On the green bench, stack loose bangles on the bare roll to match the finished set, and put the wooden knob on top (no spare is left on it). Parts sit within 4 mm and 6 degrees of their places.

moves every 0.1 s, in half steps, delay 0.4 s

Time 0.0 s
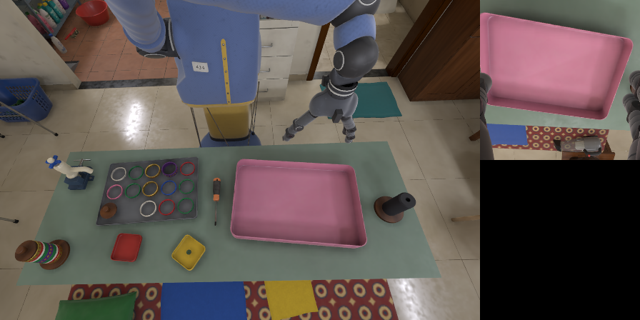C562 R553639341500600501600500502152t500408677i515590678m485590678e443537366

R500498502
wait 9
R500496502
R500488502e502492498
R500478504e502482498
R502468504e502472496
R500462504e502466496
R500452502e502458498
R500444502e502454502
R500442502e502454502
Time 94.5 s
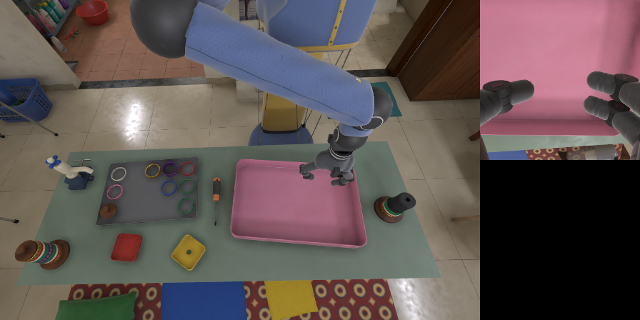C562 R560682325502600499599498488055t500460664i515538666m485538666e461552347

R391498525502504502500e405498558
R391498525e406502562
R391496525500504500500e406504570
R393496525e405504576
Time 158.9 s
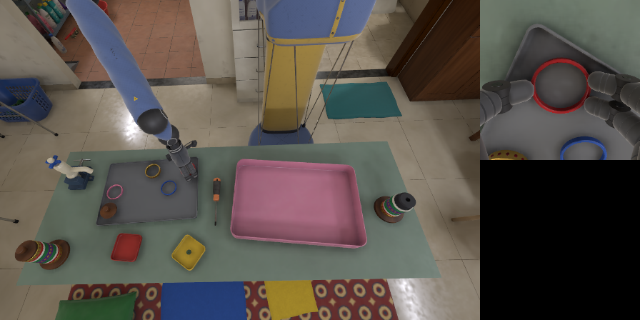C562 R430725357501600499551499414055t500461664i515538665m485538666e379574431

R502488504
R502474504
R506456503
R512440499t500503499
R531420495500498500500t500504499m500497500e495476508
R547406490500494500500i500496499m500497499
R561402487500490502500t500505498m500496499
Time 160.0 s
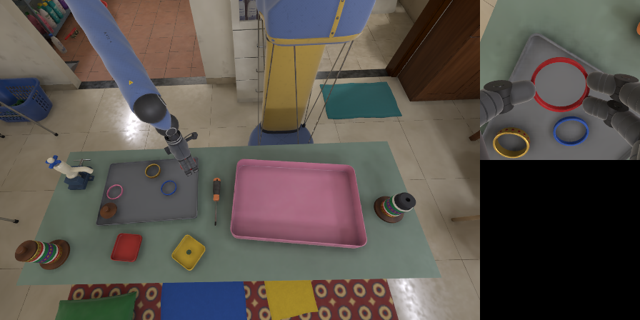C562 R436705356501600498553498415053t500462664i515537665m485537665e378568434

R611468475502484500500e538490411
R613480476500484500500e546494408
R610488477500484500500
R610492479500484500500
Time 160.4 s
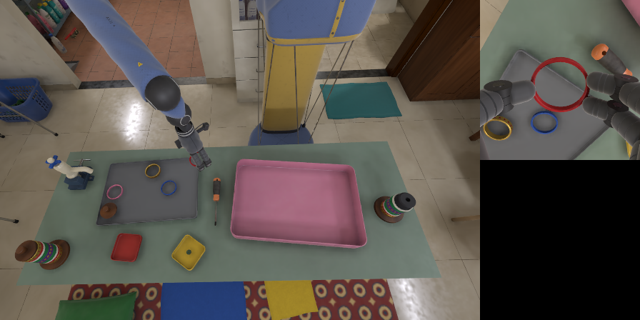C562 R454691352501600498562498421052t500462664i515537665m485537665e383564421

R610494479500484500500
R613496476500484498500
R613498476500484498500
R613498476500484498500e576494410
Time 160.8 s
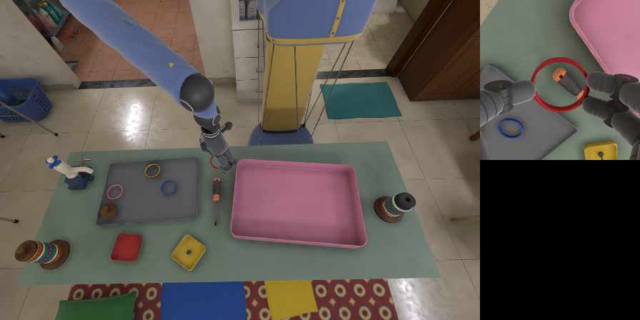C562 R474688347500600498569499428052t500462664i515537665m485537665e391563405

R612496478500484500500e584488413
R613496476500486500500e583496421
R610498479500486500500e582506429
R610496477498484498500e584508433
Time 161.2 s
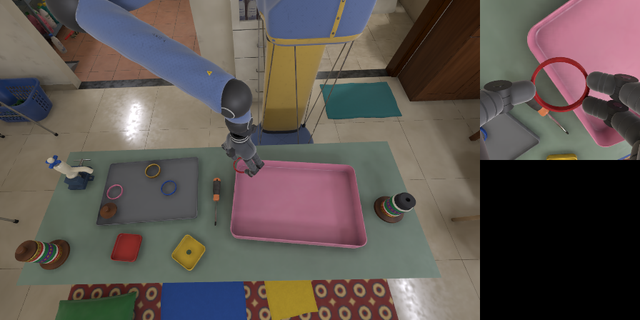C562 R500688341501600499578499438052t500462664i515537665m485537665e410564380

R611494475498484498500e588504435
R613496476500484500500
R612502478500484500500
R612500478498484498500
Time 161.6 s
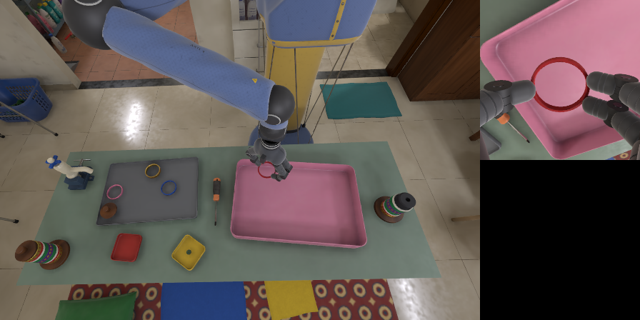C562 R523688336501600499584499446052t500462664i515537665m485537665e429563364

R613496476498484498500e596502452
R610496477498486500500
R610496477498486500500
R612496478498484500500
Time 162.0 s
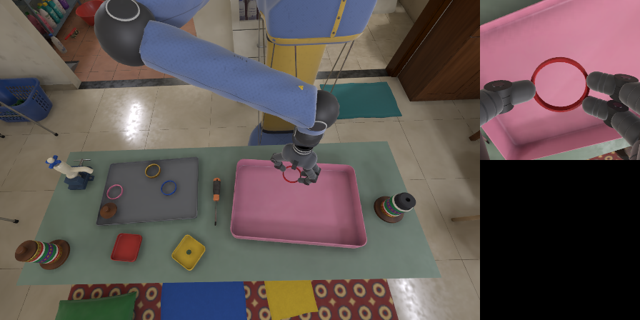C562 R547688330501600500590499457052t500462664i515537665m485537665e450565351

R611498475500484500500e605504471
R613498476500484500500e607502475
R612498478498484498500e604502479
R610502479498484498500
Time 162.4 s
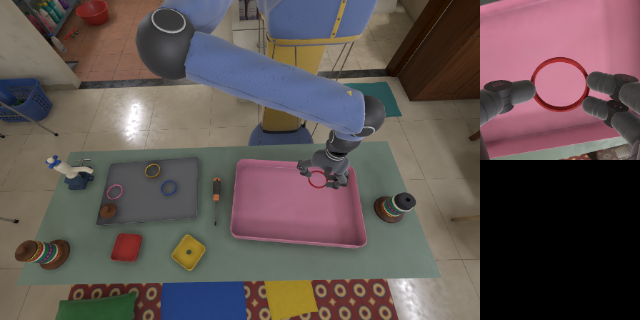C562 R570687325501600500594499467052t500462664i515537665m485537665e472565342

R611494475498486498500
R610496477498486500500
R612498478498484500500
R612498478498486500500
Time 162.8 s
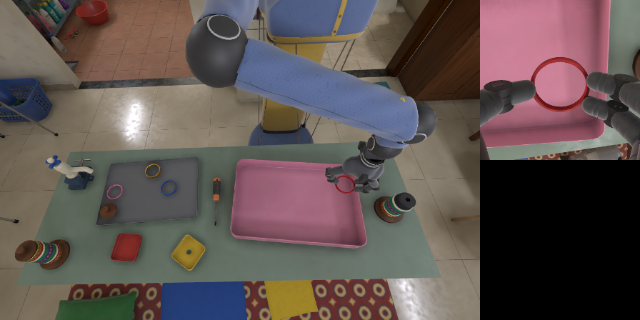C562 R594688320501600500598499479052t500462664i515537665m485537665e495565337

R611498475498488500500
R608500477498490500500e627464513
R602502479e623466519
R578504483
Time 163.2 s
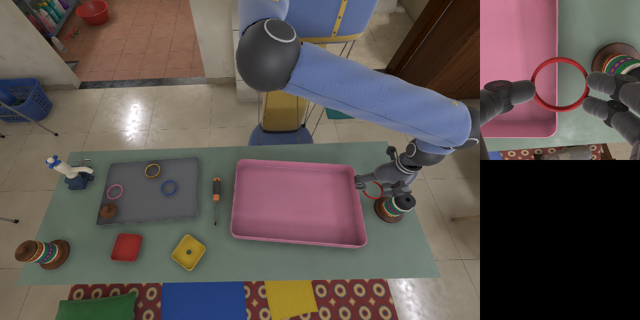C562 R617688314501600501599499490052t500462664i515537665m485537665e519566337

R547510490498500498500
R520506496
hold
hold
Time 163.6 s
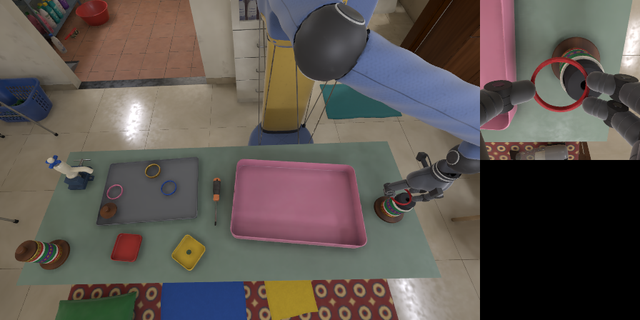C562 R639689309501600501600499495052t500462664i515537665m485537665e542563340

hold
hold
hold
R500500502
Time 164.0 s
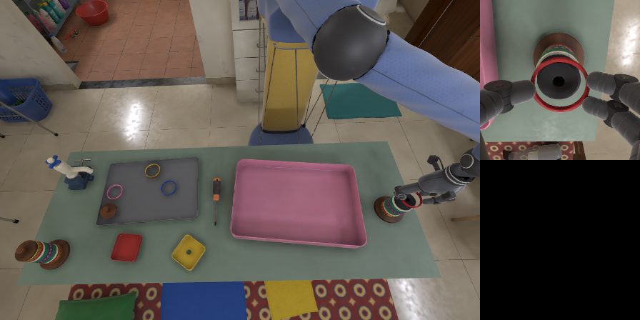C562 R643690308501600500600499495052t500462664i515537665m485537665e545564340

R500500504
hold
hold
R500498502
hold
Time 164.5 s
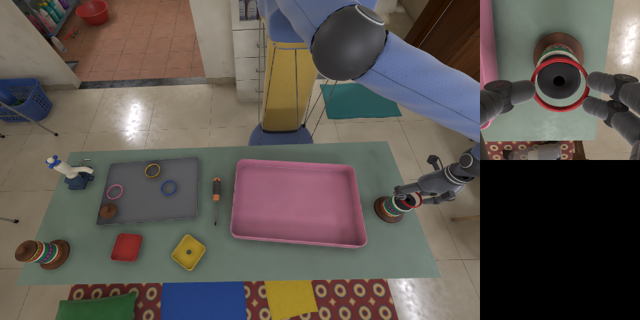C562 R643690308502600500600498495052t500462664i515537665m485537665e544564340

R500502502
R498510502
R498518502t500505498i500497499m500497499
R500520502
R502520502
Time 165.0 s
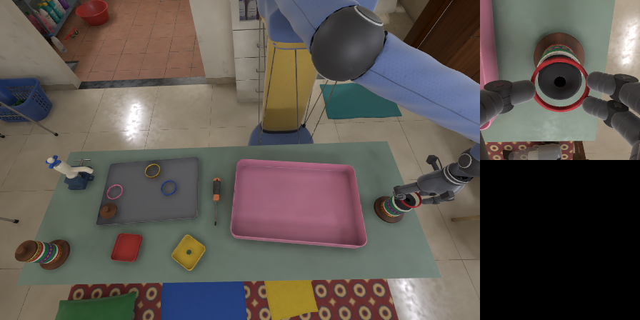C562 R643691308502600500600498495052t500462664i515537665m485537665e544565340

R500518502t500504498
R500518502m500497499
R500518502
R500514502t500502500i500498500m500499500
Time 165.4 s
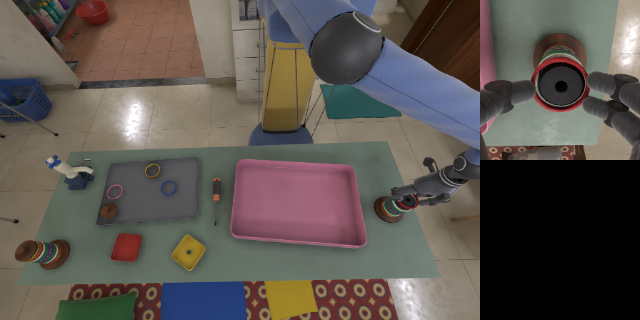C562 R643695309502600500600498495052t500462664i515538665m485537665e545568340

R500502502t500500501i500500501m500500501
R500494502t500499503i500502503m500502503
Rt500497504i500503504m500502504
Rt500497506i500504507m500504507
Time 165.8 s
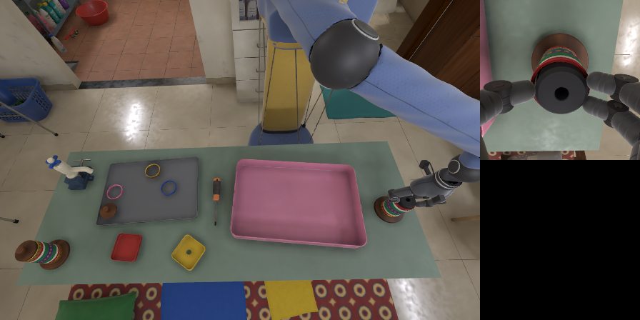C562 R643699308502600500600498495053t500462663i515538665m485537665e545570340

Rt500495507i500503506m500504506
Rt500496506i500503505m500504505
Rt500497503
hold
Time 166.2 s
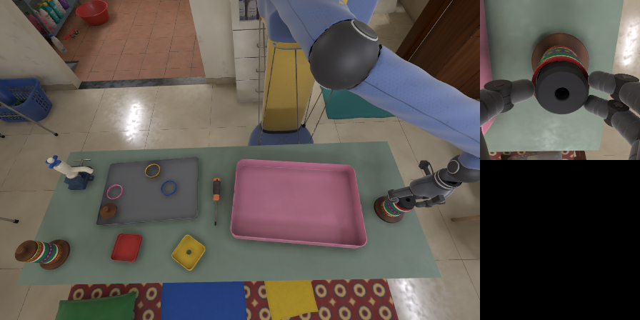C562 R642699308502600500600498495059t500459668i515541670m485540670e545570340

R502492502t500499500
R502478502
R498458504
R492434503
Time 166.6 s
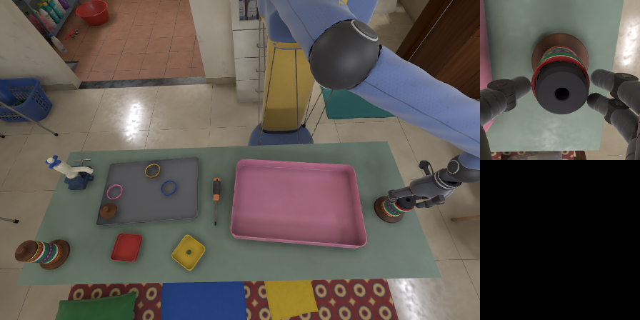C562 R642699308502600500600498495067t500455674i515544675m485544675e545570340

R471428508t500505493i500495492m500495492e466448493
R435442514
R400464519t500505493i500496493m500496493
R386484522t500503500i500499501m500499501
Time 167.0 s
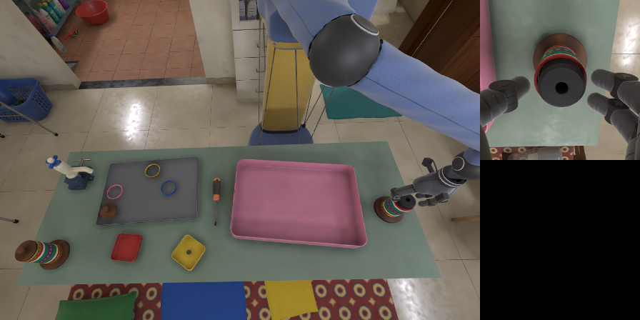C562 R642691309502600500600498495068t500454674i515544675m485544675e543565340

R384494522t500498501i500500498m500500498e390488493
R384498522502500502500t500501500i500499500m500499500
R385498524t500504500i500495497m500495497
R389498525t500500497i500500499m500500499
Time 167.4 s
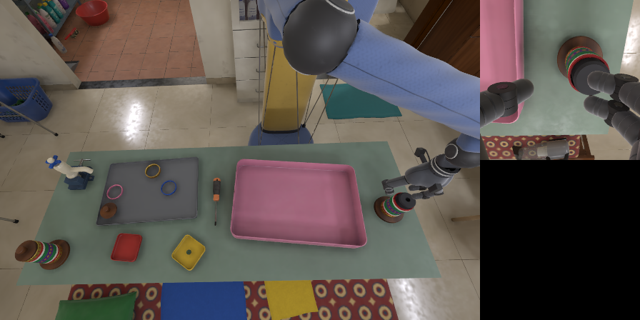C562 R627683311502600499600498495056t500460666i515539667m485539667e529558338

R387500524e393492511
R388498522t500498498e396490515
R388496522e396492519
R388498522e396496523
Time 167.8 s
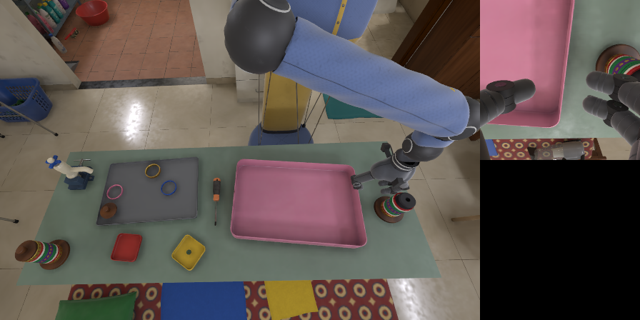C562 R600682316502600499600498495051t500462667i515536666m485536666e499555337

R388500522e397498527
R388500522e395496533
R390498523e396496537
R389498525e400498542
